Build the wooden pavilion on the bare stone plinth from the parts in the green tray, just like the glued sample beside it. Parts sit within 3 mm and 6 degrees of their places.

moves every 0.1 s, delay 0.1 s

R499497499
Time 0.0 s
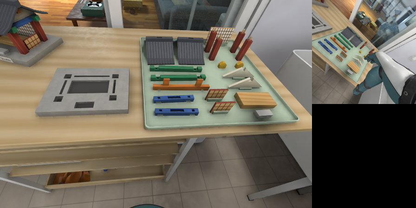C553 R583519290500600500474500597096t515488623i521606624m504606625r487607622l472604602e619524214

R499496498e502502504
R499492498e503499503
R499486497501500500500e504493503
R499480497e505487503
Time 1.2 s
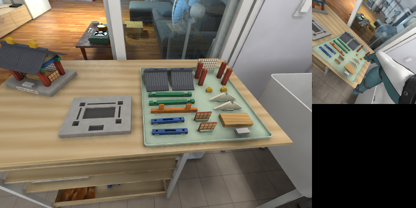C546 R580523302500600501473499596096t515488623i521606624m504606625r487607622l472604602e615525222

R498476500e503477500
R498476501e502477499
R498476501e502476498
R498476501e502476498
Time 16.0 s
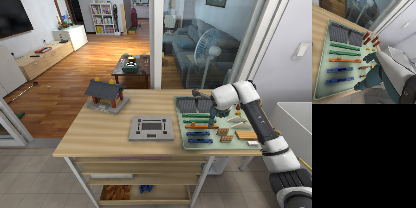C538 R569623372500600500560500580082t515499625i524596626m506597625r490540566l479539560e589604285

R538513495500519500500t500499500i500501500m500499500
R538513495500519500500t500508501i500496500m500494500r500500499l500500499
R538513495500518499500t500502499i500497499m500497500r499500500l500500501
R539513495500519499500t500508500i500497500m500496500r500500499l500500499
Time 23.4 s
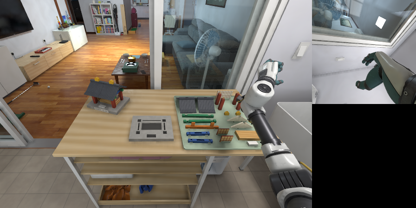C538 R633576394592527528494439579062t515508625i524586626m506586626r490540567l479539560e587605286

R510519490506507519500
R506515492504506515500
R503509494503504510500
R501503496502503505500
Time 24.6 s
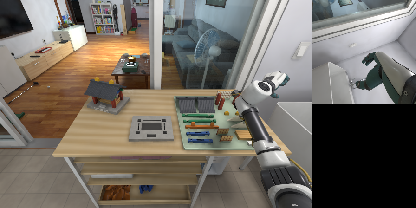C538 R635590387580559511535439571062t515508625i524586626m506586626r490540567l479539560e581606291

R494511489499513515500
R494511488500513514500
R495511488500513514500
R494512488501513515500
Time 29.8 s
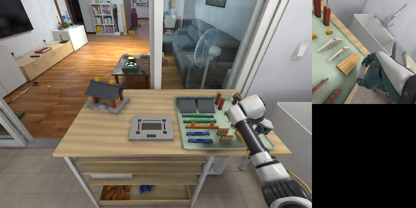C538 R613637366501600499596499527044t515517625i523576626m506576625r490540559l479539553e583613282

R470499502499480500500
R470500501500481500500
R470499501500481500500m500492498r499501499l500501499
R470500501499480500500
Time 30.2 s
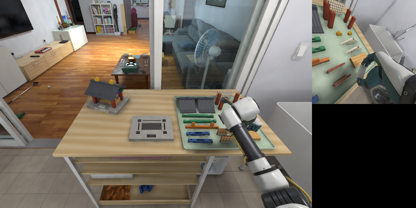C538 R601637367502600498584499554044t515517625i523576626m506576625r491540557l479540551e583616278

R470500502499480500500
R469500502500480500500r500502499l500501500
R469500501500481500500
R470500501500481500500
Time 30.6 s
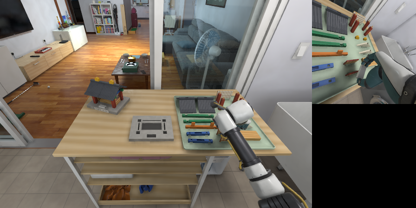C538 R586637368503600498562500578044t515517625i523576626m507576625r490542556l478541551e580621276

R471499502500481500500
R470499502500480500500
R470500501499480499500
R470500501500480499500
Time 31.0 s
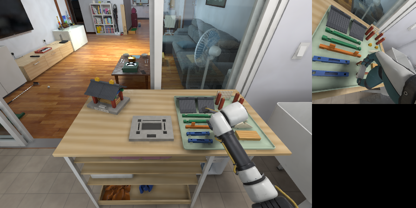C538 R576638369504600498541500591044t515517625i523576626m507576625r490543556l478542551e577623275

R470500501500481500500
R470499501500481500500
R470499502500481500500
R470500502500480499500
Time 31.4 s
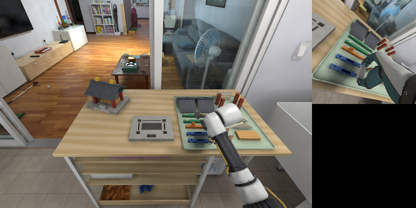C538 R563639370505600499513500599044t515517625i523576626m507576625r490543556l478542551e571626276

R470500501500480499500
R470500501500481500500
R470500501500481500500
R470500500501481499500
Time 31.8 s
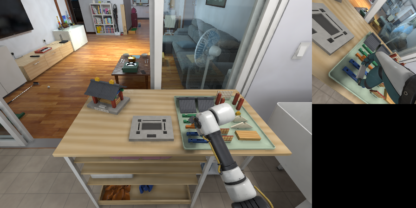C538 R549639371507600501480501598044t515517625i523576626m507576625r490543556l478542551e562628278

R470499501501480499500
R470500501500480500500
R471500501500481500500
R470500500501481500500
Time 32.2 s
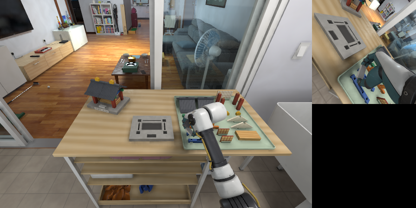C538 R536640372507600503452500588044t515517625i523576626m507576625r490543556l478542551e554629282

R470499501501481500500
R470499501500480499500
R471500501500480499500
R470500501501481500500
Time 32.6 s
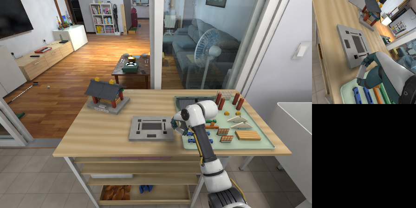C538 R526641373507600506432501573044t515517625i523576626m507576625r490543556l478542551e548628285

R470500500501481500500
R471499500501481500500
R471499501501480500500
R471499501501480500500
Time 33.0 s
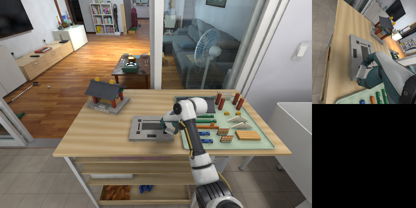C538 R512641374505599509412500547044t515517625i523576626m507576625r490543556l478542551e537625290

R470500501501481500500
R471500501501481500500
R471500501501481500500
R472505501500481500500
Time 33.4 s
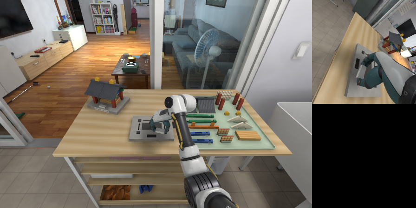C538 R501642375503599511403500524044t515517625i523576626m507576625r490543556l478542551e530621294

R474510500500483500500
R483513499501489500500
R493513499501496500500
R499508499
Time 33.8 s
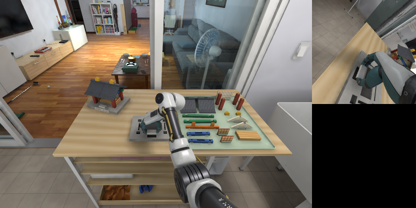C538 R491647376500599512400500499044t515517625i523576626m507576625r490543556l478542551e524617297

R500501499500500500500
hold
hold
hold
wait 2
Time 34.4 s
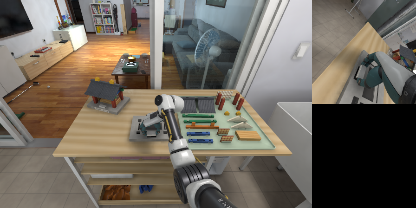C538 R490649376500599512400500499044t515517625i523576626m507576625r490543556l478542551e523616297

R500499498501500500500
R501500497502500501500
R501501497
R501501499
R500502499
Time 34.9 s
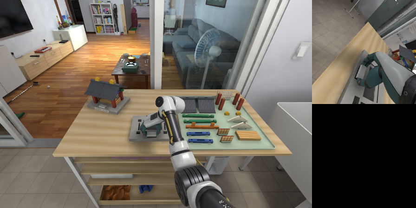C538 R491650375499599513400499499044t515517625i523576626m507576625r490543556l478542551e524618296

R499502499
R499502498
hold
R499499498498500500500
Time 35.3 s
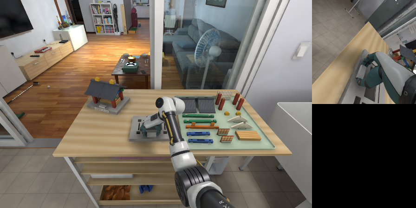C538 R491651375499599513400499499044t515517625i523576626m507576625r490543556l478542551e524618296

R499499499495500500500
R499500501493500500500
R499500501493500500500
R499500500495500500500
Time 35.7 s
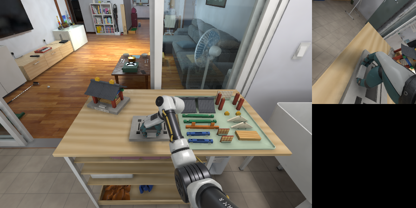C538 R491652376499600506400499499044t515517625i523576626m507576625r490543556l478542551e524614299

R499500499497500500500
R499500499
hold
hold
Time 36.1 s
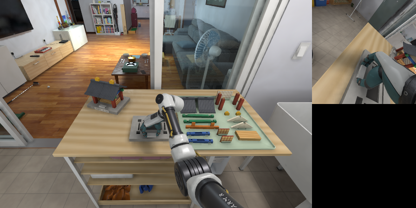C538 R491652376499600502400499500044t515516625i523576626m507576625r490543556l478542551e524613301

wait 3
Rt500508499i500497499m500496499
Rt499500500i500499500m500499500
R500499499t500498500i500502500m500502500
R500498499t500496500i500504500m500505500
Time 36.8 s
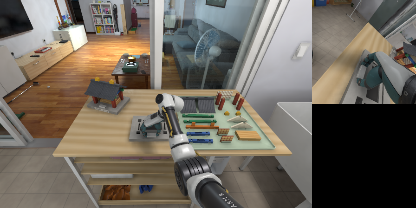C538 R491652376499600502400499500046t515515625i524576625m507576625r490543556l478542551e524613301

R500492499t500494500i500508500m500508500r500499502l500499501
R502484498500501500500i500506500m500506500r500497503l501497503
R513476499500505500500t500497500m500503500r500498506l500499504
R527475499500510500500m500501500r500499504l500499503
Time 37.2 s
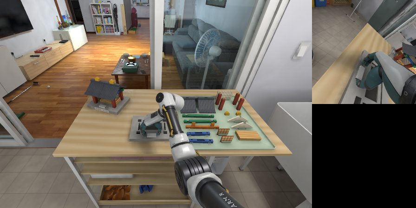C538 R492648376499600501400499501059t515510625i524583625m507583625r490541558l478540553e526613301

R542482500500514500500r500500503l500501504
R552492500500518500500i500501500m500501500r500500502l501499504
R556497500500519500500r500500502l501499504
R556497500500520500500t500499500i500501500r500500502
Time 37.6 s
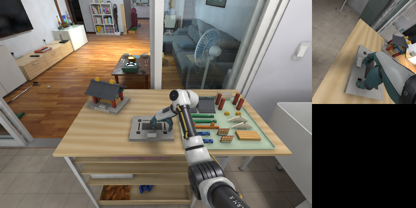C538 R508642376499600502402499520059t515509625i524584625m507584625r490540562l478540557e537617298

R556496500499520500500r500500502
R556496500499519500500i500501500m500501500r500500502
R555496501500519500500r500500502
R556496501500520499500t500499500i500501500m500501500
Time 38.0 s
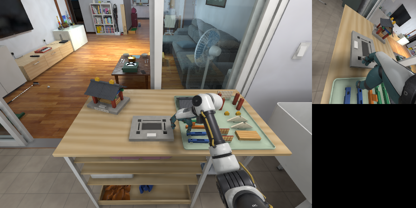C538 R532641377500600501412499547061t515509625i524585625m507585625r490540565l479539559e558619293

R556496500500520499500
R555497500500519500500i500501500m500501500
R555497500500519500500
R556496500500520500500t500499500i500501500m500501500
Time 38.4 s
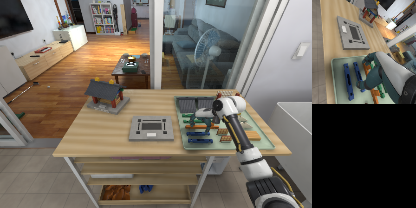C538 R556641377500600501429500571062t515508625i524585625m507585625r490540566l479539559e578615285

R556496500500520500500i500501500
R556496501500519500500t500499500i500501500m500501500
R556496501500519500500
R556496500500520500500t500499500i500501500m500501500
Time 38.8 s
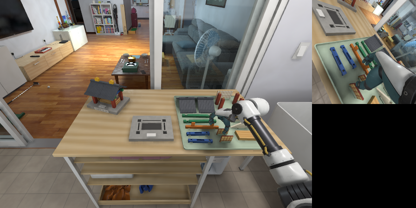C538 R580640378500600500452500588064t515507625i524586625m507586625r490540566l479539559e592607279

R556496500500520499500
R555496500500519499500t500498500i500501500m500501500
R554499500500519499500i500501500
R550503500500518500500
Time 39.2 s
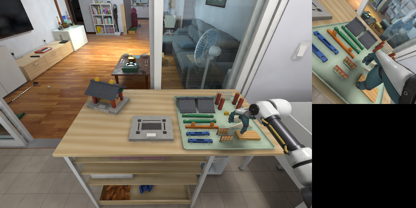C538 R604639379500600500480500598065t515506625i524587626m507587625r490540566l479539559e600599276

R539513500500514500500
R525521500500509499500
R510523499500504499500
R502516499
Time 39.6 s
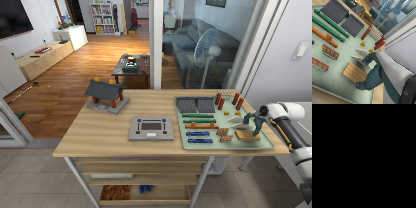C538 R622646379499600500501500600067t515505625i524588626m507588625r490540566l479539559e598599279

R499508498
R499501498
hold
hold
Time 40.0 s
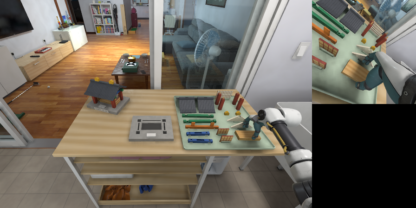C538 R623649379500600500501500600067t515505625i524588626m507588625r490540566l479539559e597601279

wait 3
R498503499t500501500i500499500m499499500
R498508499t501506500i500497500m499496500r500500499l500500499
R498511499500501500500t500501500i500499500m500499500r500500501l500500501
R498509499t500505500i500497500m500497500r500500499l500500499
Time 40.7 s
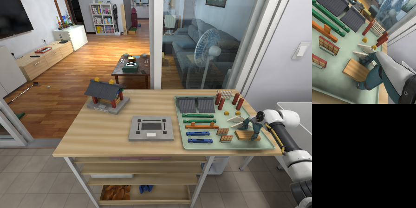C538 R623653379500600500502500600062t515509625i524586626m506585625r490540565l479539559e595602279

R499505499i500496500m500495500r500500501l500500501
R499501499m500495500
R499499499t500503500i500495500m500495500
Rt500503500i500495500m500495500
